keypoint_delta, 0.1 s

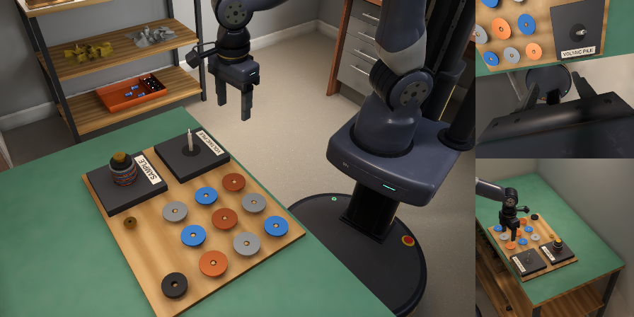R -7 473 684, 1 100 0, -68 1 73, 68. Base. Camera 656, 0 68 74, 100 -1 0

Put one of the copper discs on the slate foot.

R500540471495500498500499503 B500500500
